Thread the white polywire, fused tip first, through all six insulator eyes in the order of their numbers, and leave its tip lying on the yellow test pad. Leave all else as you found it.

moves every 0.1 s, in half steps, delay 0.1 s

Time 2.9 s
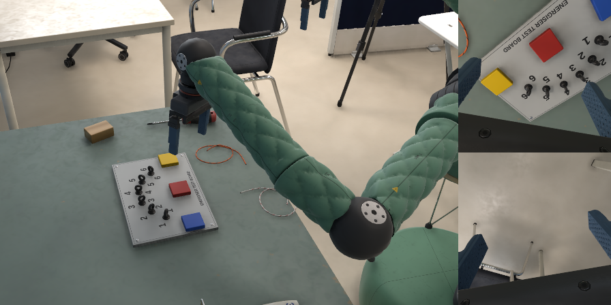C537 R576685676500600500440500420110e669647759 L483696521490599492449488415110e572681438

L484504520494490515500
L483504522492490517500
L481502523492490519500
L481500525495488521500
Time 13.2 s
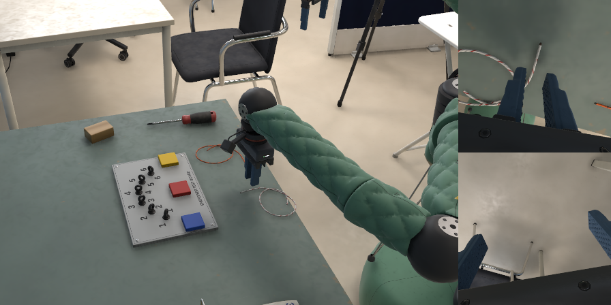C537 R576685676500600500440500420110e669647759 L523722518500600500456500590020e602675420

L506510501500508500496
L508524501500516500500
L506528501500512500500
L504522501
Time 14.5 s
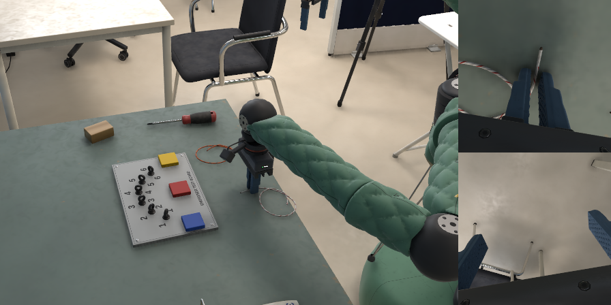C537 R576685676500600500440500420110e669647759 L524730518500600500463500593002e603674419

hold
hold
hold
hold
L491494491500506500500
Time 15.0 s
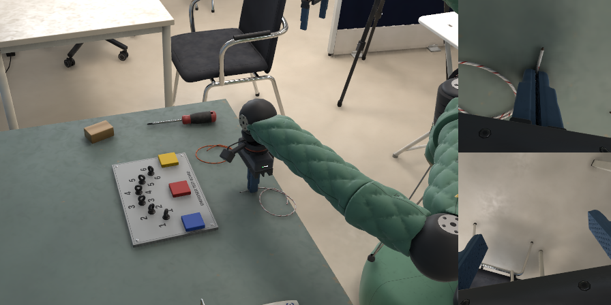C537 R576685676500600500440500420110e669647759 L524730518500600500463500593002e603674419

L479488480500510500500e494508501
L470480470500514500500
L465472460498520500500
L466468456498520502500
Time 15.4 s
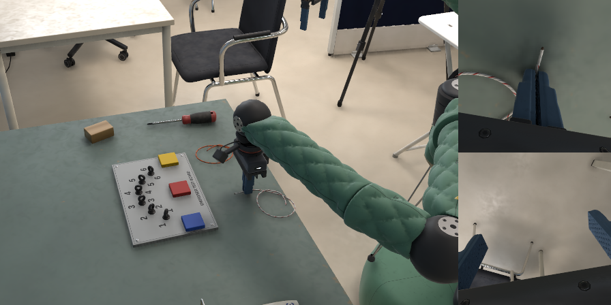C537 R576686676500600500440500420110e669648759 L520728514500600500470500595002e603675419

L470468453500520502500
L470470451500520500500
L470472451500520500500e494506503
L467478450500520500500e496510501
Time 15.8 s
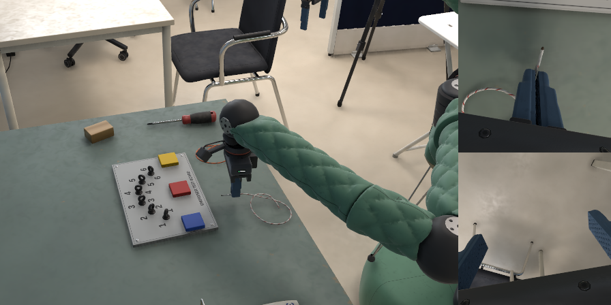C537 R576685676500600500440500420110e669648759 L512722504500600500485500599002e605674418

L465484446500520500500
L465490448498520500500
L465492450498520502500
L460494453500520502500
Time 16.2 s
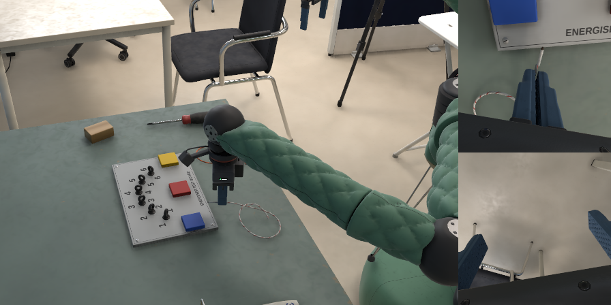C537 R576685676500600500440500420110e669647759 L504719493501600500501500600002e606675418

L456498457500518500500
L452504472498516500500e464508515
L446508489498516502500
L450512506500514502500
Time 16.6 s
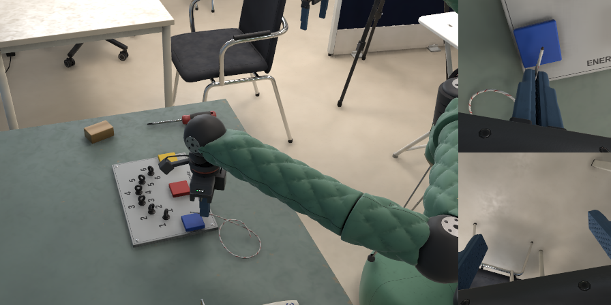C537 R576685676500600500440500420110e669647759 L494720484501600500515500599002e603675420

L458514515500512500500
L470508516500508502500
L481504512500504502500
L493500507
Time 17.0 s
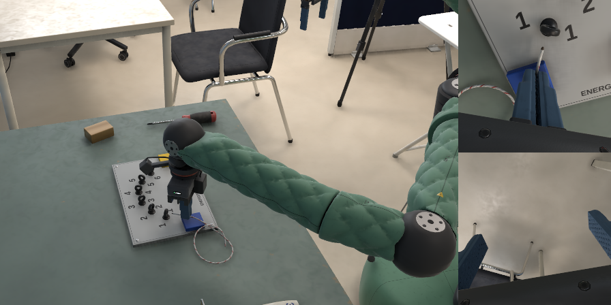C537 R575686676500600500440500420110e669647759 L484723486500600500524500597002e594675423

hold
R502498500
hold
hold
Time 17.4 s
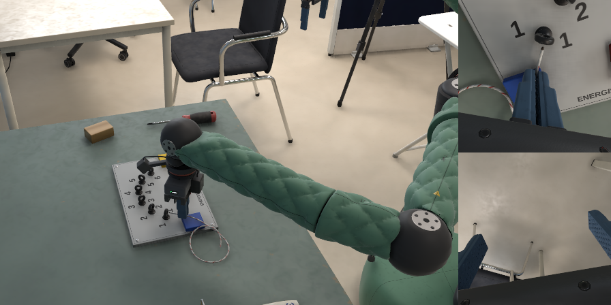C537 R576685676500600500440500420110e670647759 L483723486500600500525500597002e593676424

hold
hold
hold
hold
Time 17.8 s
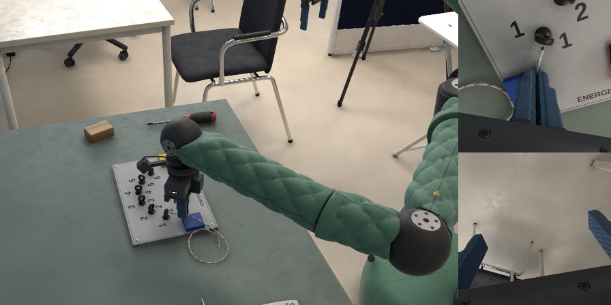C537 R576685676500600500440500420110e669647759 L483724487500600500525500597002e593676424

hold
hold
hold
hold
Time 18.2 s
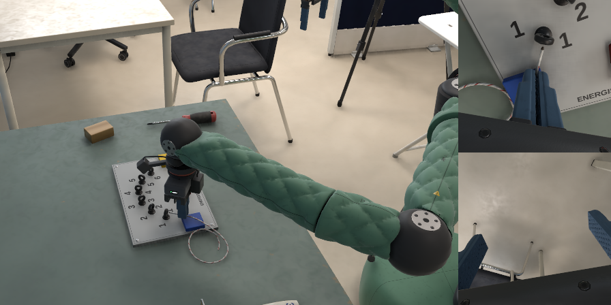C537 R576685676500600500440500420110e669647759 L483724487500600500525500597002e593676424

hold
hold
hold
hold
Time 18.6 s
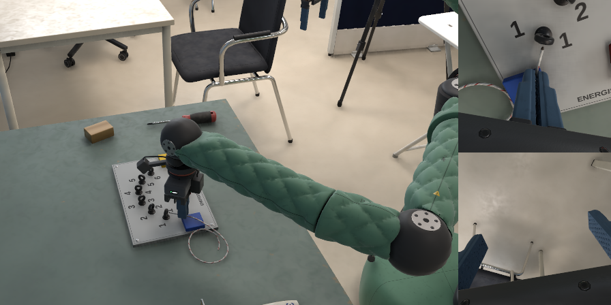C537 R576685676500600500440500420110e669647759 L483724486500600500525500597002e593676424

hold
L500498500
L498500500
L492500503
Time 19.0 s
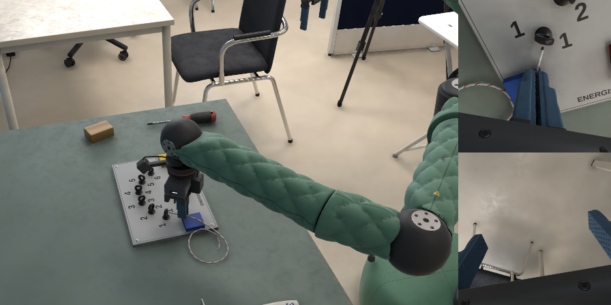C537 R576685676500600500440500420110e669647759 L483724486500600500525500597002e593676424

L487496506
L483496506498502500500
L485496506
L484496504
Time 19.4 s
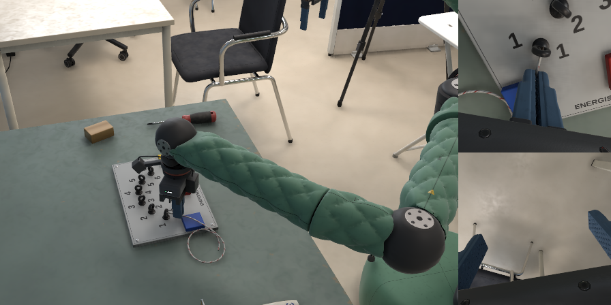C537 R576685676500600500440500420110e669647759 L480724487500600500525500597002e590676426

L486496504
L492496503
L498494500500500502526
L502494500
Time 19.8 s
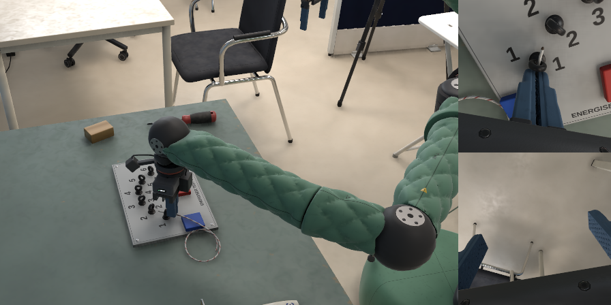C537 R575685676500600500440500420110e669647759 L476724488500600499525501597002e587676427

hold
hold
hold
hold
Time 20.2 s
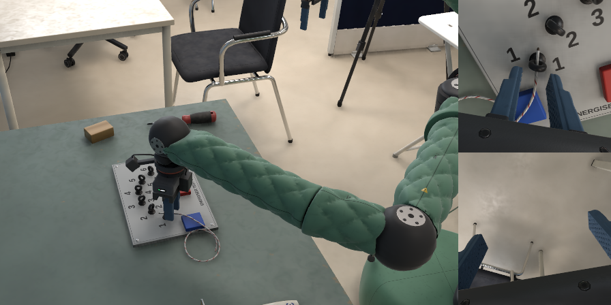C537 R576685676500600500440500420110e669647759 L476724488500600500525501597028e588676427

hold
hold
L488498504514492500500
L474500505528484500500
L468500504532482500500
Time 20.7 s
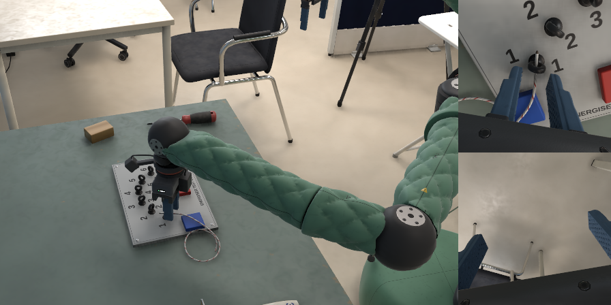C537 R576685676500600500440500420110e669647759 L476724488500600501525499597028e587676427

L470500506530484500500
L482498504520490501500
hold
hold
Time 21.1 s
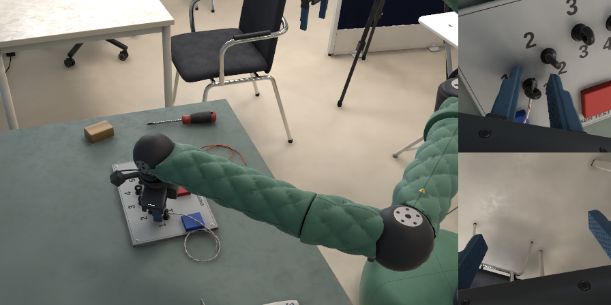C537 R575685676500600500440500420110e669647759 L469725489498597524512476596028e587676427

hold
L502498500500500500487
L502500500500500500472
hold
